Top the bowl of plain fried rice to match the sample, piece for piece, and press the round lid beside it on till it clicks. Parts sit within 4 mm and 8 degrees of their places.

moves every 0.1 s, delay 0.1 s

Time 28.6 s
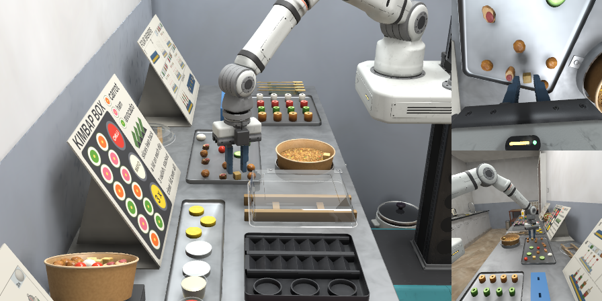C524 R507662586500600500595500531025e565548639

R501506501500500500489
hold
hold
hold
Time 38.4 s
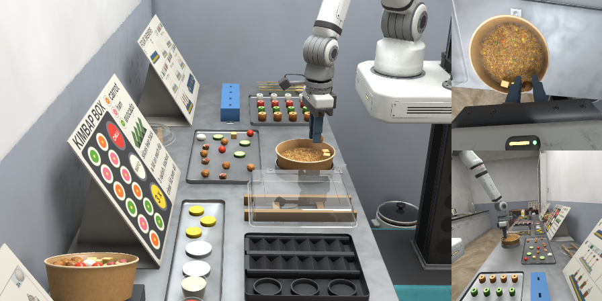C524 R558648606500600500484500599019e592512649

R499517500
R500513501
R501507502
R501504503
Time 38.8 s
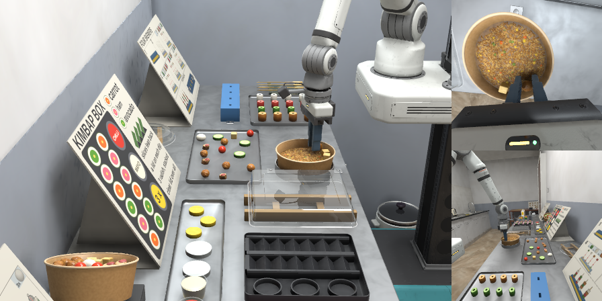C524 R558654606500600500482500598019e590515647

hold
R500502502500500500503
hold
R500499501
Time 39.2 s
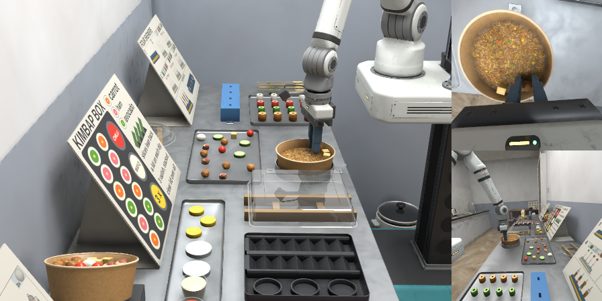C524 R558655607500600500482500598021e590516646

R500489501
R498479500
R485480498
R469487494500499500508
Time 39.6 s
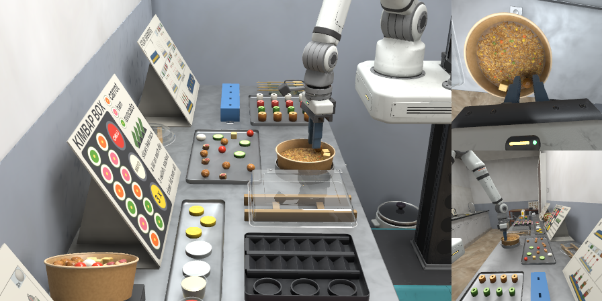C524 R557649606500600500482500598022e591512650

R451495489500498500500
R440499486500498500500
R436503486500498500500
R437507486
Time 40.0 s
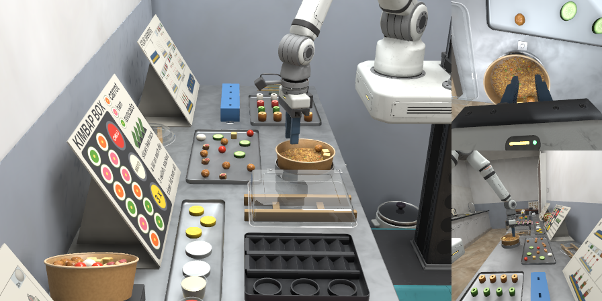C524 R535647601500600500480500598030e580521648

R447514488500498501500
R459521491500498501500
R476522495
R490519499499499500500
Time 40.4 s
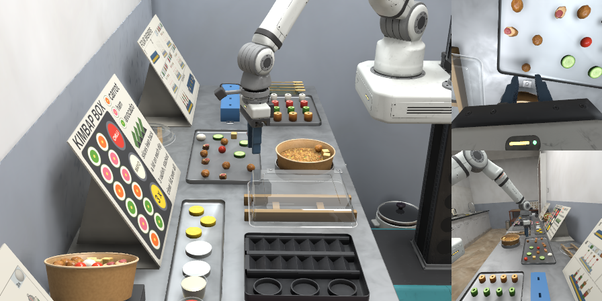C524 R515653596500600501477500597030e569534645

R498511500
hold
hold
hold
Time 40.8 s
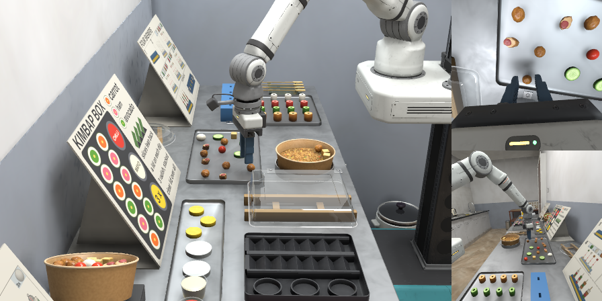C524 R513657596500600500477500597030e568536644

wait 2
R500506502
R500512502
R500515501
R500513501
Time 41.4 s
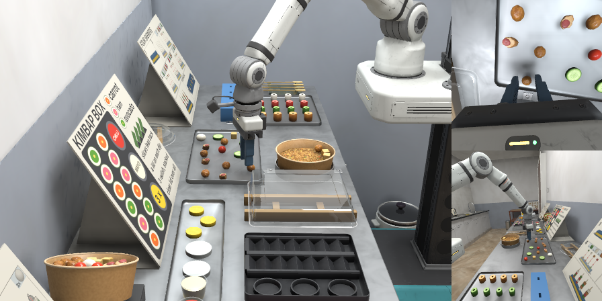C524 R513660596500600500477500597030e567539643

R501509501
R501506501500500500487
hold
R500501501
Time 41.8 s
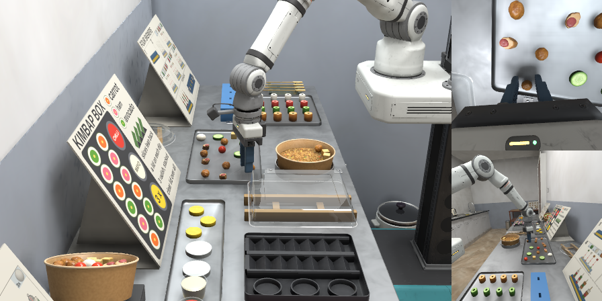C524 R513663596500600500477500597027e567540642

hold
R500498502
R500490502
R502479502
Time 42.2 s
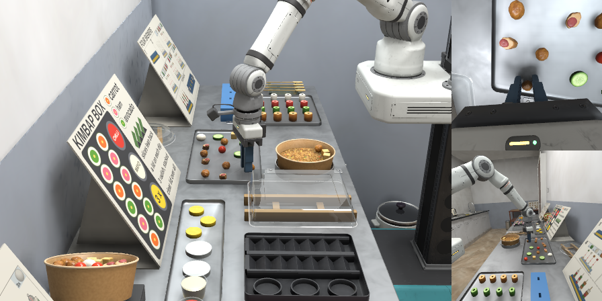C524 R513663596500600500477500597020e567539643

R508469504500498500500
R518465507500495500500
R534470512500493500500
R549478517500492500500
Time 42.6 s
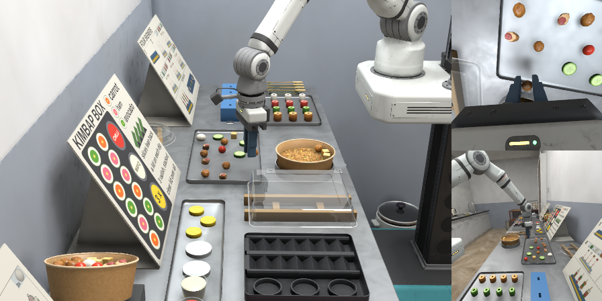C524 R518650597500600500472500596020e574527647

R557488520500491500500
R558495520500491500500
R552502518500491499500
R543505515500492499500
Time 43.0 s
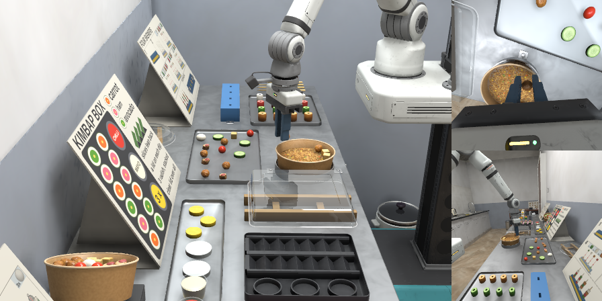C524 R542645605499600500460500592020e587514651

R529508511501494499500
R517509507500496500500
R507508503500497500500
hold
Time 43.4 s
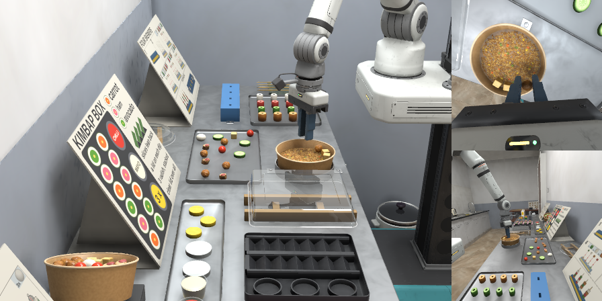C524 R553648608499600500453500588020e590512651

R500501501500500499500
hold
hold
R500508501
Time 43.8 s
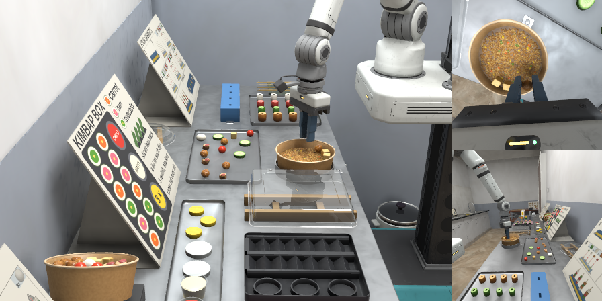C524 R553648608500600500452500588020e590512651

R501515501500501500500
R500516500
R500512501
R502507503
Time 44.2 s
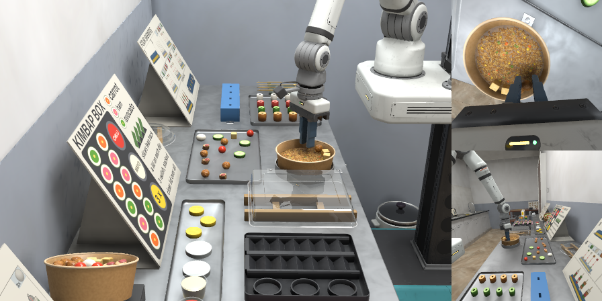C524 R553653608500600500453500588020e588516648

R502504503
R502503502
R501502502500500500503
hold
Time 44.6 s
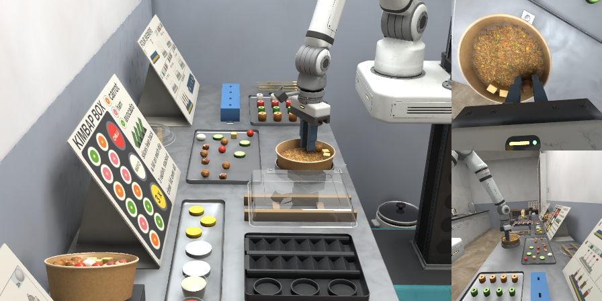C524 R554655608500600500453500588020e587516648

R500499501
R500489501
R497479501
R485479499
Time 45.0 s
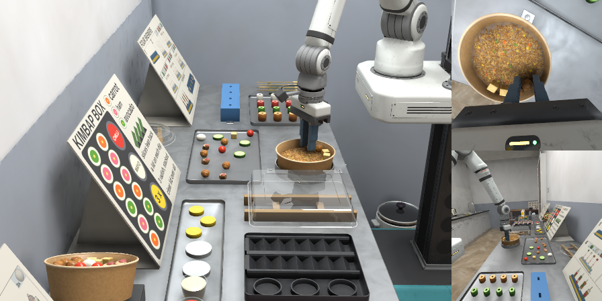C524 R554652608500600500453500588023e589513650

R470487496500498500507
R454496492500497500500
R443500491500497500500
R439501490500497500500
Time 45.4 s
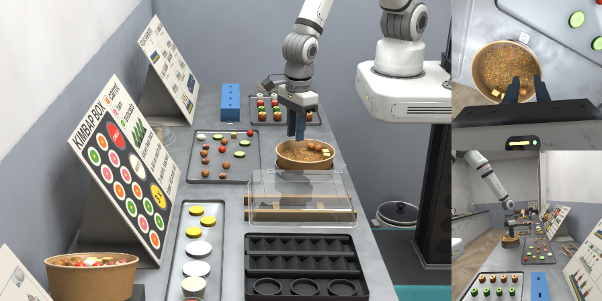C524 R539647606500600500451500587030e582518651

R438502490500497500500
R438504490500497500500
R440508490500497501500
R449515492499497501500
